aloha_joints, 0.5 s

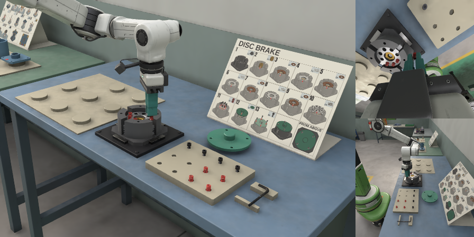R joints -21 61 94 112 -61 -97 -60, 613 -248 128, 0 0 -100, -50 -87 0, 10. Torso joints 566. Base. Camera -156 -1061 641, 66 61 -43, 69 -73 3
[-0.371, 1.057, 1.634, 1.958, -1.070, -1.701, -1.044, 0.11, 0.566, 0.000, 0.000, 0.000]

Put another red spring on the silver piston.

[-0.579, 1.076, 1.719, 1.989, -1.062, -1.645, -0.902, 0.00, 0.565, 0.000, 0.000, 0.000]
